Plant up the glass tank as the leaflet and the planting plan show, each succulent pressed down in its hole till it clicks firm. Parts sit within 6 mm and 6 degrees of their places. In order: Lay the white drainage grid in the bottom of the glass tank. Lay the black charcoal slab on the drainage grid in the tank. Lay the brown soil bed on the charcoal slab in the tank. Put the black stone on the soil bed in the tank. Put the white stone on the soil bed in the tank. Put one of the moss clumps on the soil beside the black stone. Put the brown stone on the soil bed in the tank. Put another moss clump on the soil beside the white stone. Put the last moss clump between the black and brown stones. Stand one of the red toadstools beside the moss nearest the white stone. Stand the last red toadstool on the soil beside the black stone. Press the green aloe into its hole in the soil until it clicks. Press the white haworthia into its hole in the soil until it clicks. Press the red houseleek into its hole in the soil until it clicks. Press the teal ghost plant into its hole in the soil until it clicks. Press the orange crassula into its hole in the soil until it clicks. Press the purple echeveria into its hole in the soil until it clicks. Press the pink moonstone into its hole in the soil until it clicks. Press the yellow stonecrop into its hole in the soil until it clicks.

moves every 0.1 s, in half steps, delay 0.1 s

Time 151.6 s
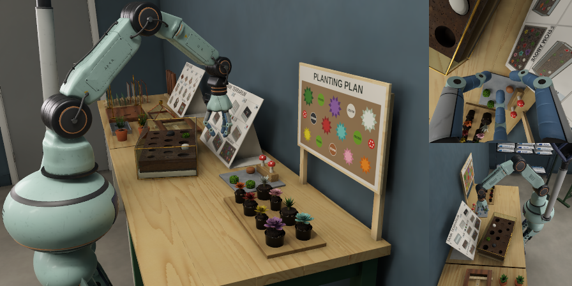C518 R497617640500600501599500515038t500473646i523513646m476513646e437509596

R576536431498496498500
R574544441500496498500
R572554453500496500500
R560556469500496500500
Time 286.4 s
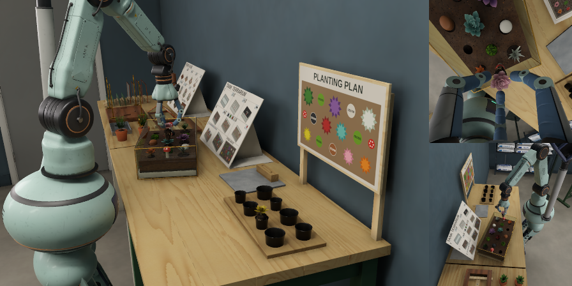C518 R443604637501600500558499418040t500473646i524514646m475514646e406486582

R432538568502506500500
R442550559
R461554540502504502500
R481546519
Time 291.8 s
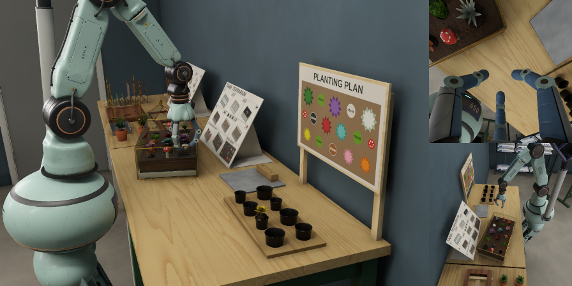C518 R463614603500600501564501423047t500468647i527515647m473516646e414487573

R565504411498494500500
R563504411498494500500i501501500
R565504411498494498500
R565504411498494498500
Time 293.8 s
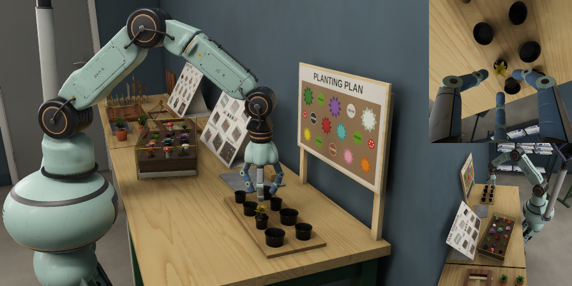C518 R522623522500600500577499437050t500467647i528516647m472517647e452513541

R502516502
R502530502
R500538502
R500534500
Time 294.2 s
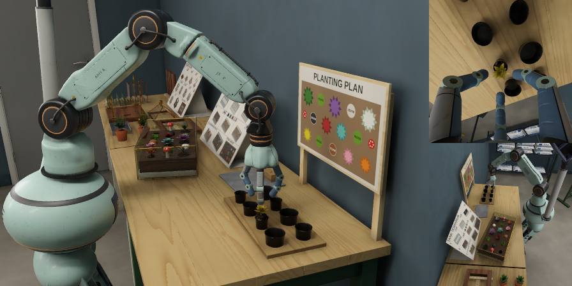C518 R522627522501600500577499437050t500467647i528516647m472517647e453515541

R500532500
R500528500
R500516500
hold
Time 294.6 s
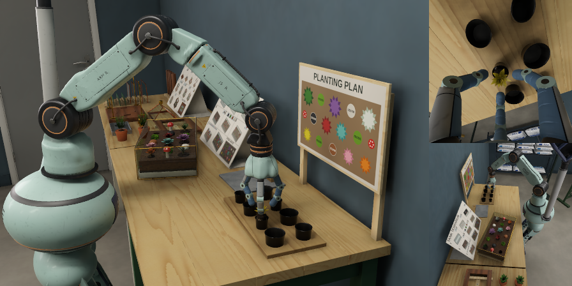C518 R522633522501600500577499437050t500467647i528516647m472517647e456518540

hold
Rt500506500i494497500m505497500
Rt500502499i498499499m502499499
Rt500507498i491495497m508495498
Rt500501500i499499500m501500500
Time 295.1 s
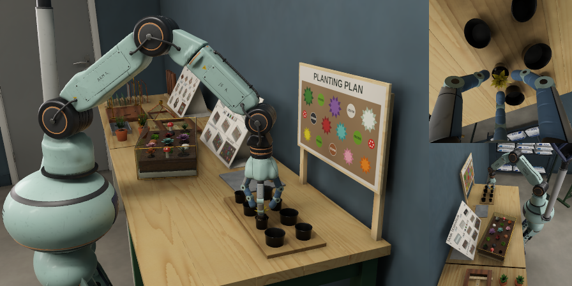C518 R522634522501600500577499437044t500470647i525515647m474515646e456518540

Rt500507499i492495498m508496498
Rt500512496i486491494m514492494
Rt500516494i480488491m519489491
hold
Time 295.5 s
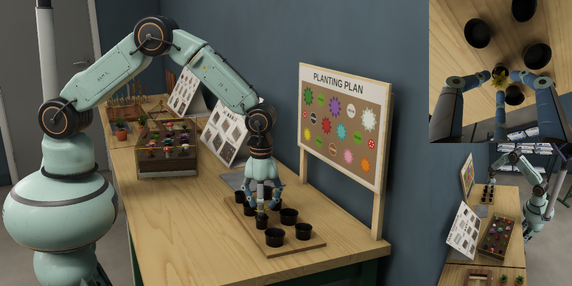C518 R522634522501600500577499437040t500472646i524514646m475514646e456518540

hold
R500478500m518490492
R498454502
R495440507
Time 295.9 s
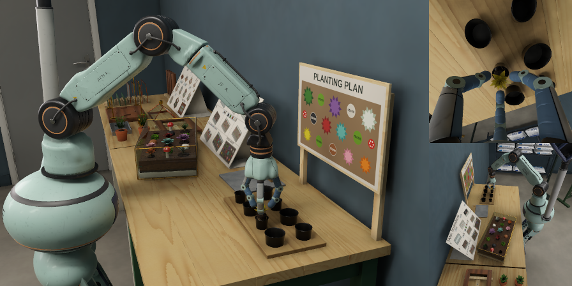C518 R522633522501600500577499437039t500472646i523514646m476514646e455517540

R491438519500502500500
R481438543
R466440570500504502500
R456450584500504502500
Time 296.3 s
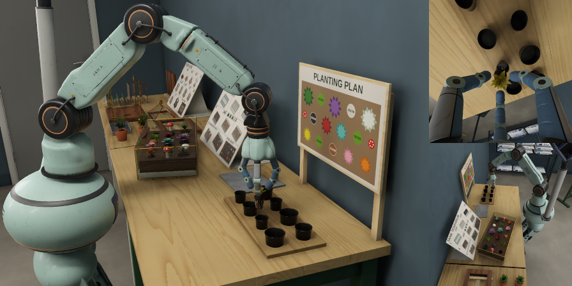C518 R519619527501600500577499436039t500472646i523514646m475514646e449509544

R453460590
R452468594502504500500
R452474594
R452478596502504502500
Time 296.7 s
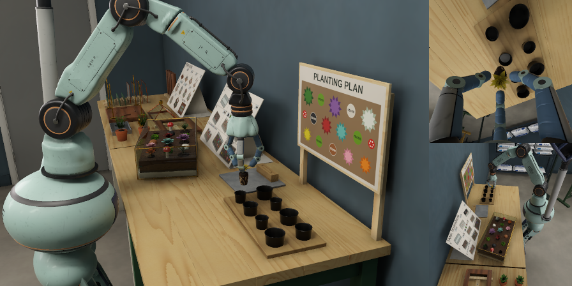C518 R509610546501600499575499434039t500472646i523514646m475514646e438498553

R452480598500504502500
R450484597500504502500
R450486597502504500500
R450486595502504500500
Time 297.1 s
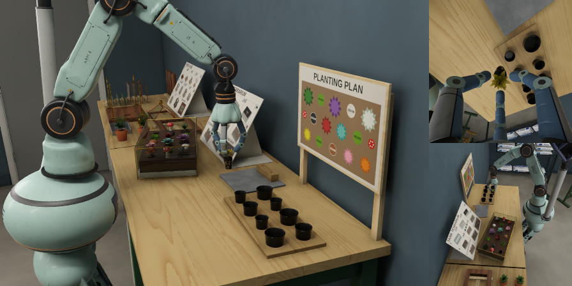C518 R498606567501600499573498432039t500472646i523514646m475514646e429492562

R450488597
R450490599502504502500
R452492598
R450494597502504500500
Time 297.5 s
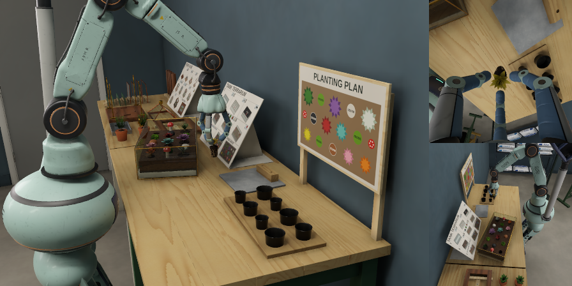C518 R487603587501600499571499430039t500472646i523514646m475514646e421489568

R450494597502504500500
R450494597502504502500i483489491m519491492
R450496599502504502500
R451498600
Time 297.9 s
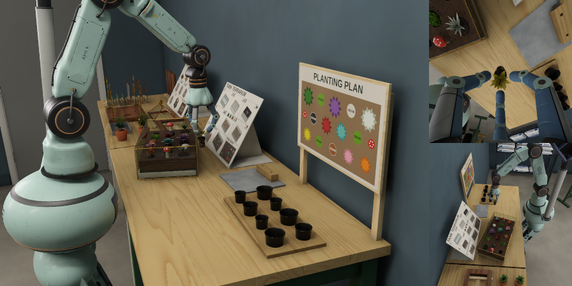C518 R476602608501600499569499428039t500472646i523514646m475514646e416488574

R452498598502504500500
R450500597
R450502597502504500500
R452502598
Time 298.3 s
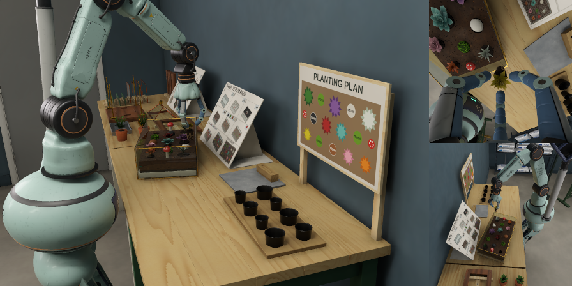C518 R465602630501600499567499426039t500472646i523514646m476514646e414489581

R451502600502504502500
R450504599502504502500
R450506597502504500500
R450506597
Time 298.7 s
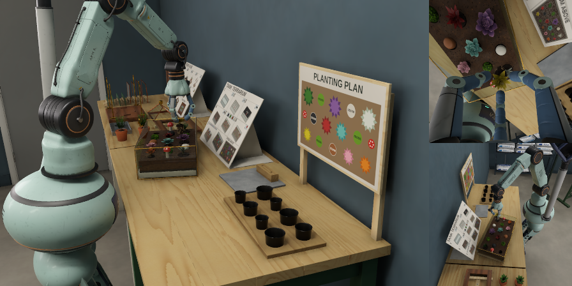C518 R454602651501600499565499424039t500472646i523514646m476514646e413492592

R450508599502504500500
R452510598
R450512597502504500500
R450514595
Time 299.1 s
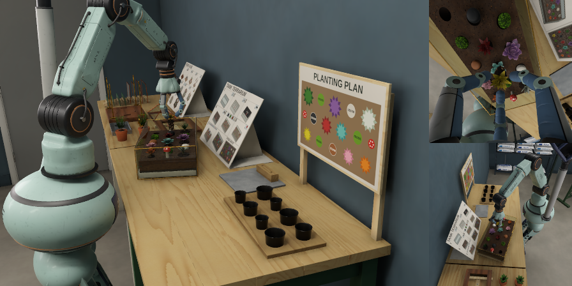C518 R443604672501600500563499422039t500472646i523514646m476514646e411498604

R450516597502504500500
R452520596
R452524594502504500500
R453530590
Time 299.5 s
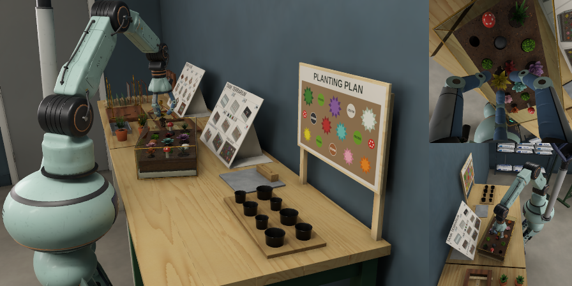C518 R432607693501600500561499420039t500472646i523514646m476514646e408508618

R458536582502504500500
R470540558
R484538534
R494524513
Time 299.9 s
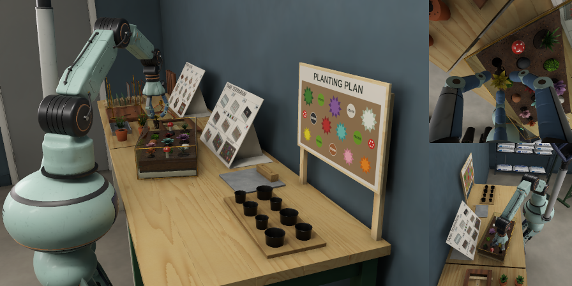C518 R423614710501600500558499419039t500472646i523514646m476514646e405521631

hold
hold
hold
R502512500
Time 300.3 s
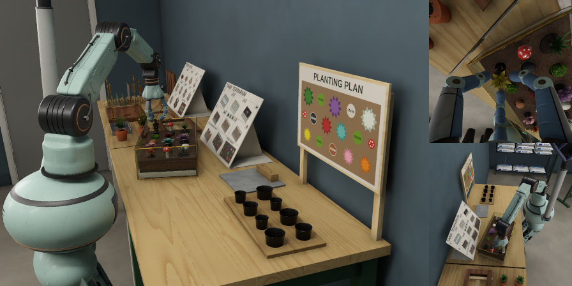C518 R422617712501600501558500419039t500472646i523514646m476514646e405524633

R502526500
R502532500
R502530500
R500530500
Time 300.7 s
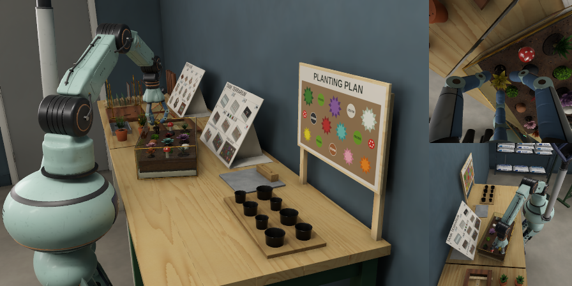C518 R423622712501600501559500419039t500472646i523514646m476514646e405526634

R500528500
R500522500
R500520500
R500516500
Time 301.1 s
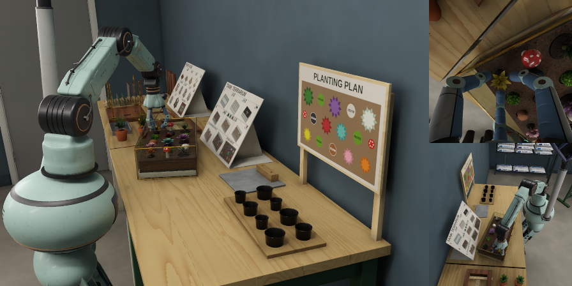C518 R423627712501600501559500419039t500472646i523514646m476514646e406528635

R500520500
R500522500
Rm517490493
R502514498
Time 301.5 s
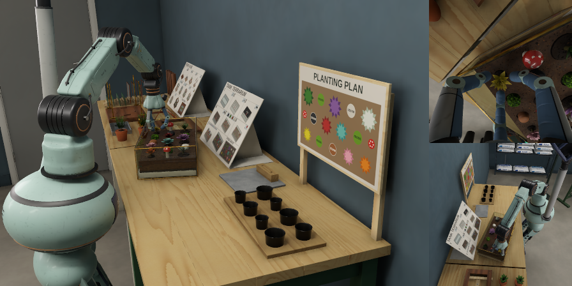C518 R423628712501600501559501419039t500473646i523514645m476514645e406529635

R502506498
R502500500
R502496500
R502496500
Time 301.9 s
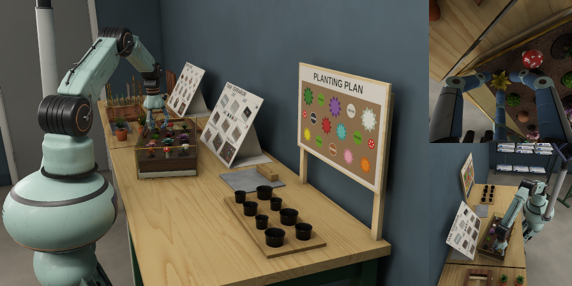C518 R423628712500600501559500419039t500472646i523514645m476514645e406528635

hold
R502496500
hold
R500500500
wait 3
Rt500513496i485491494m516492494
Rt500505498i494496498m507496498
Rt500499500i501500500m499500500
Ri501500500m499500500
Rt500499500
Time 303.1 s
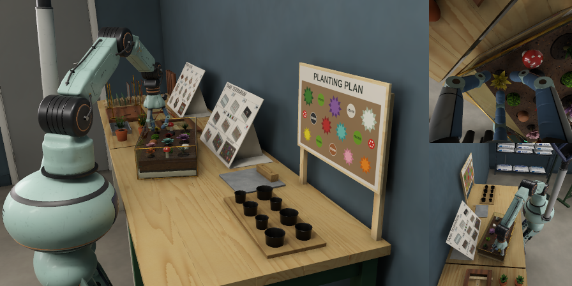C518 R423628712501600501559500419042t500471646i524514646m474514646e406528635

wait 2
R500474498
R503448496i500500499m499500499
R507428483t500499500m500501500
R510422463t500497500i503502500m498502500
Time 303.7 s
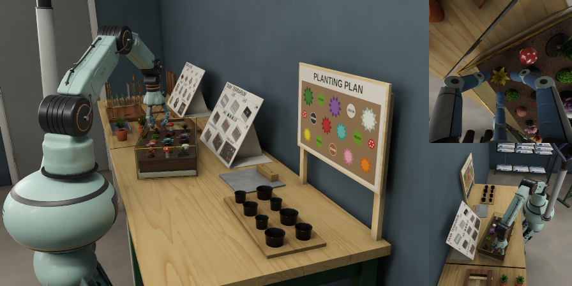C518 R423622712501600501559500419043t500470646i524514646m474514646e406526634

R516426440i504502501m498502501
R521436420t500497500i505503501m497502501
R525448409t500498500
R527458407t500497500i503502500m497502500
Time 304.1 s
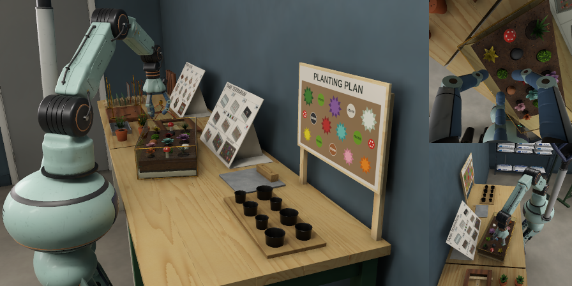C518 R426607699501600501559501419049t500467646i528516646m472516646e406511622

R528466403m498501500
R526472401t500497500i502501500m497501500
R526476399m498501500
R529478397t500498500i502501500m498501500
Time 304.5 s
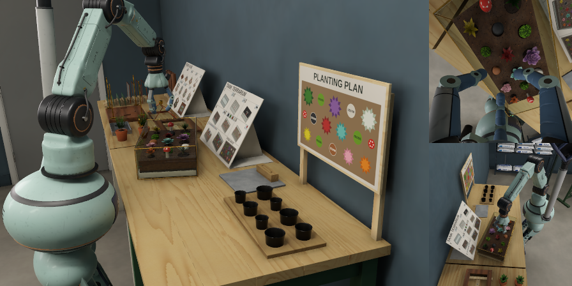C518 R432599679501600502559501419055t500464646i531518646m470518646e406497605

R528482399
R528486399t500498500i503501500m498501500
R528488399m498501500
R528490399t500498500i502501500m498502500
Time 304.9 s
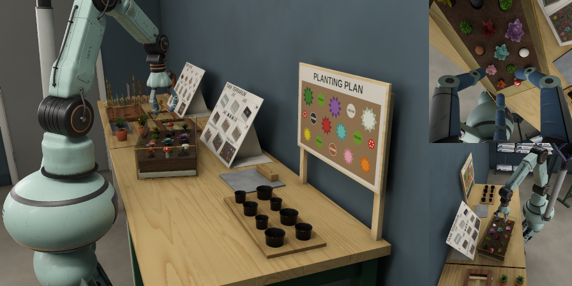C518 R438595656501600502559501419059t500462646i532519646m468519646e405489589

R529490395m498501500
R529492397t500498500i502502500m498501500
R529496397t500498500m498501500
R529498397t500497500i502502500m498501500
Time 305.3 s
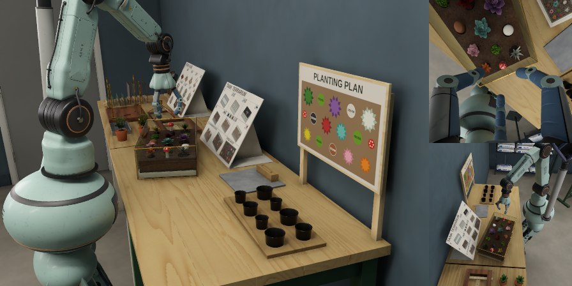C518 R444593634501600502559501419064t500460646i534520646m465520646e402484575

R528498401m498501500
R527500405i502501500m498501500
R520504424
R515506448
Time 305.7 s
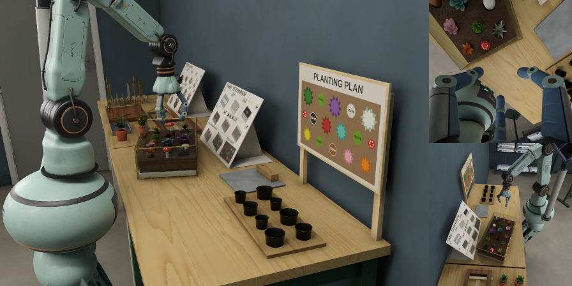C518 R450593613500600501559501419068t500458646i536521646m464521646e397481565

R508504473
hold
hold
hold
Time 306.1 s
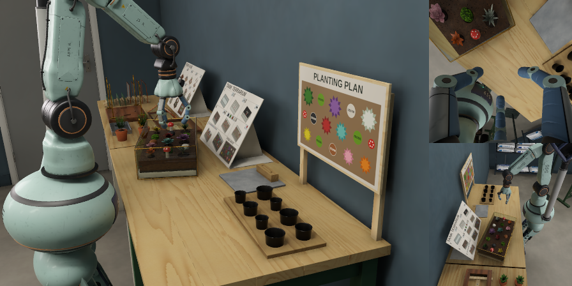C518 R452594605501600501559500419070t500457646i537522646m463521646e396481563

hold
hold
hold
hold
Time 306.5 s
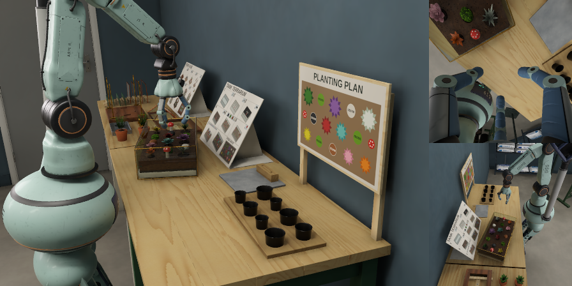C518 R452594605501600500559500419070t500457646i537522646m463521646e396481563

hold
hold
hold
hold
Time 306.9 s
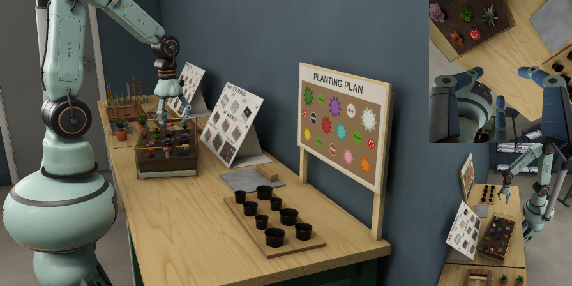C518 R452594606501600500559500419070t500457646i537522646m463521646e396481563

done
